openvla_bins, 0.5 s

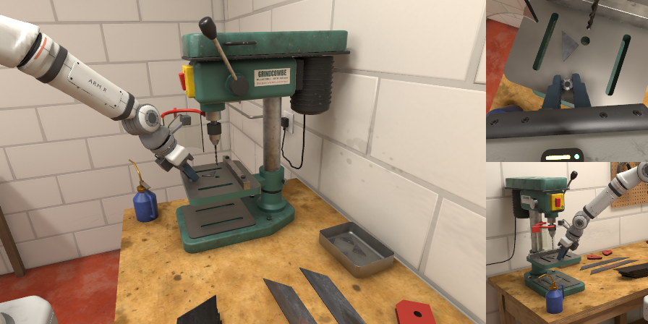R -148 40 836, 43 63 65, 67 26 -69, 15. Camera 533, -3 -93 -38

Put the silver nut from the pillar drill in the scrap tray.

132 125 119 149 155 159 1
